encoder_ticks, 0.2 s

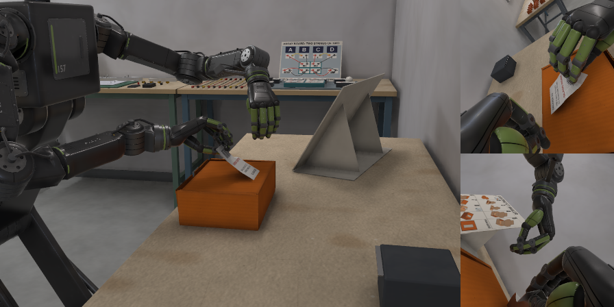R joints 28 33 -65 114 -39 -36 58, 491 0 141, 77 22 -60, 40 58 72, 0, tips 13 45 122, 21 55 126, 4 55 124, -13 65 122, -27 69 109. L joints 61 36 -58 81 88 -64 -36, 555 115 157, 4 -8 -100, -35 93 -9, 0, tips 15 -58 118, 22 -46 123, 5 -48 124, -13 -51 122, -27 -53 109. Torso joints 463. Base. Camera 808 -1112 434, -25 93 -25, 97 25 -2
2368,2428,1310,3343,1600,1644,2703,0,13,45,122,21,55,126,4,55,124,-13,65,122,-27,69,109,2747,2458,1388,2974,3053,1319,1634,0,15,-58,118,22,-46,123,5,-48,124,-13,-51,122,-27,-53,109,463,0,0,2048

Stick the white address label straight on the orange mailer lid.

2342,2426,1306,3330,1547,1652,2736,0,13,47,121,21,52,125,4,53,124,-13,66,122,-28,69,109,2747,2457,1388,2972,3053,1320,1633,0,20,-76,106,19,-32,116,5,-40,120,-13,-51,121,-27,-53,109,463,0,0,2048
